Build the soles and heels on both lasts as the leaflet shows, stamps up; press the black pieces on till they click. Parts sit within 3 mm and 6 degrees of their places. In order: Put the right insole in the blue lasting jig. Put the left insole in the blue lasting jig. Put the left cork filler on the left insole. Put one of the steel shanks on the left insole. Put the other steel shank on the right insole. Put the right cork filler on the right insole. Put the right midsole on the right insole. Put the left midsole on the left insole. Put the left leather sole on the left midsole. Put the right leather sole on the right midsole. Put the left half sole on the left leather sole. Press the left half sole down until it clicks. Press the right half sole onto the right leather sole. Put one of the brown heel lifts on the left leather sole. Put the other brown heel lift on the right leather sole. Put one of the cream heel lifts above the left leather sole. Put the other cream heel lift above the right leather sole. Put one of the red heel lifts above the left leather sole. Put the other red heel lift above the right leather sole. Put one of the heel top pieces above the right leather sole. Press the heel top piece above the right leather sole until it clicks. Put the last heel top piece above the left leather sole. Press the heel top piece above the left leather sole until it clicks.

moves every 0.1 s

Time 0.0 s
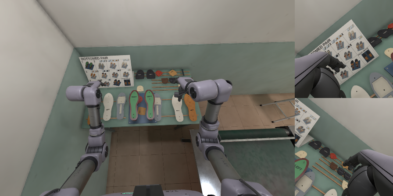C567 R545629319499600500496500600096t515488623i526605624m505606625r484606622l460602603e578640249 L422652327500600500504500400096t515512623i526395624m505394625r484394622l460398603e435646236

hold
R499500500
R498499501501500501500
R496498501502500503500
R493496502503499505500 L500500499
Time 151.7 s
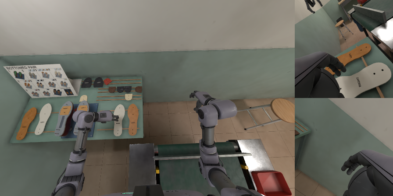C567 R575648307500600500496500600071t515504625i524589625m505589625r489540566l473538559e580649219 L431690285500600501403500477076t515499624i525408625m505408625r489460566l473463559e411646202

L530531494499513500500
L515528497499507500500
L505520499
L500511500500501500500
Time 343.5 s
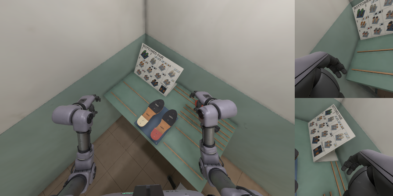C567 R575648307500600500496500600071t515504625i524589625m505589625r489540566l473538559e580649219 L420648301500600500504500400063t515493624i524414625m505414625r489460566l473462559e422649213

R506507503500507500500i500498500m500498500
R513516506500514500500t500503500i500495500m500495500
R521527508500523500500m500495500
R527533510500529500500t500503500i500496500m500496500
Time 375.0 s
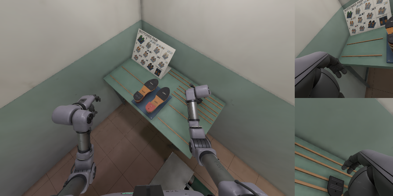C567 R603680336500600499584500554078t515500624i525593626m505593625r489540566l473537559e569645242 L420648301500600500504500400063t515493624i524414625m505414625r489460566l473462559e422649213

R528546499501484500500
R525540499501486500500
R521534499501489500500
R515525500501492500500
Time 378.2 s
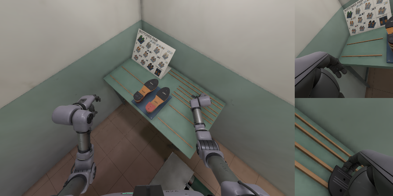C567 R616708335500600500568500573061t514510624i524585625m505586625r489540563l473537556e578644240 L420648301500600500504500400063t515493624i524414625m505414625r489460566l473462559e422649213

Rl500500498
Rr500500497l500500498
R498493499500501500500
R495481496500503500500r500501497l500501498
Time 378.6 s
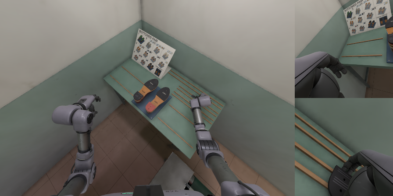C567 R615707335500600500568500573061t514510624i524585625m505585625r489540559l473537554e578644239 L420648301500600500504500400063t515493624i524414625m505414625r489460566l473462559e422649213

R487468491500506500500
R478457485500511500500
R470451480500514500500r500501499l500501498
R467448478500516500500
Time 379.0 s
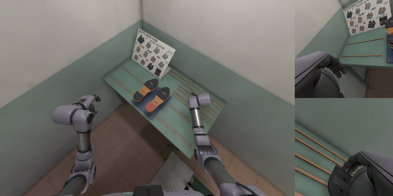C567 R607690329501600501578499563061t514510624i524585625m505585625r488541557l473539552e575647233 L420648301500600500504500400063t515493624i524414625m505414625r489460566l473462559e422649213

R468451479499515501500
R471455480499514501500
R476463484499512500500
R483474489499509500500
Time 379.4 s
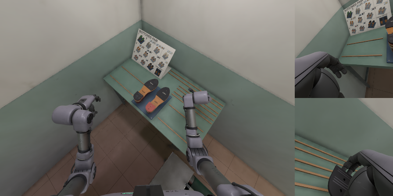C567 R596672321500600501589499546061t514510624i524585625m505585625r488542556l472539551e564649232 L420648301500600500504500400063t515493624i524414625m505414625r489460566l473462559e422649213

R490484494499505500500
R496494497
hold
hold
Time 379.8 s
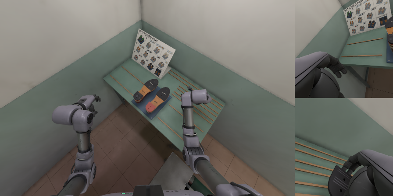C567 R593668319500600500591499542061t514510624i524585625m505585625r488542556l472539551e561649233 L420648301500600500504500400063t515493624i524414625m505414625r489460566l473462559e422649213

hold
hold
B499501501
Rt504525496r500501499l500501500 B496507509
B488517523
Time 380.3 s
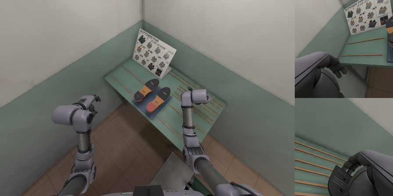C567 R593668320501600500591499542060t515510624i524585625m505585625r488543556l472540551e562649233 L420648301500600500504500400063t515493624i524414625m505414625r489460566l473462559e423649214

B479529540
B472538553
Rt501524497 B466545564
B463549569
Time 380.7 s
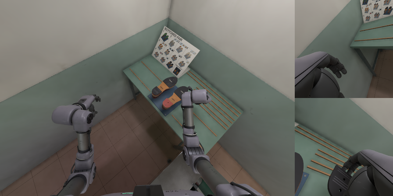C567 R593668320500600500591500542060t516510624i524585625m505585625r488543556l472540551e564649233 L420648301500600501504500400063t515493624i524414625m505414625r489460566l473462559e425649216

B462550569
B465547565
B470540557
B477531545
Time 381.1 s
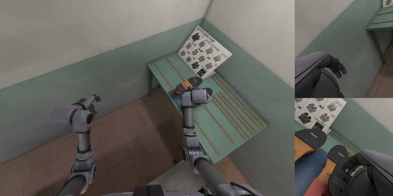C567 R593669319500600500591500542061t515510624i524585625m505585625r488543556l472540551e563649233 L420648301500600501504500400063t515493624i524414625m505414625r489460566l473462559e424649215

B485520529
B494509512
hold
hold
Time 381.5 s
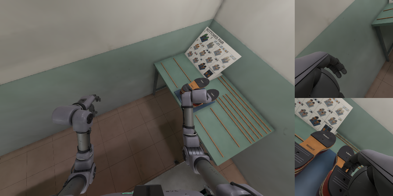C567 R593668319501600500591499542061t515510624i524585625m505585625r488543556l472540551e561649233 L420648301500600501504501400063t515493624i524414625m505414625r489460566l473462559e421649212

hold
R499500500500500501500
hold
hold
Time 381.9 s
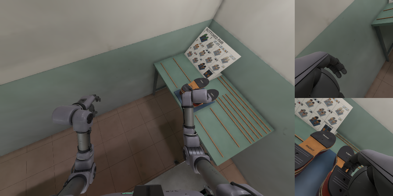C567 R593668320500600500591500542061t515510624i524585625m505585625r488543556l472540551e561649233 L420648301500600500504500400063t515493624i524414625m505414625r489460566l473462559e422649212

hold
hold
R501507500
R501514499499499500500
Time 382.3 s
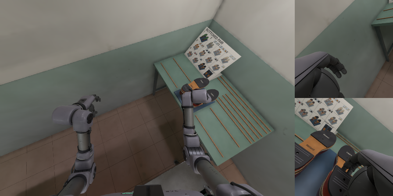C567 R593670320500600500591500542061t515510624i524585625m505585625r488543556l472540551e561649233 L420648301500600500504500400063t515493624i524414625m505414625r489460566l473462559e422649213

R501515499
R500511499
R500507500
R500505500t500525496
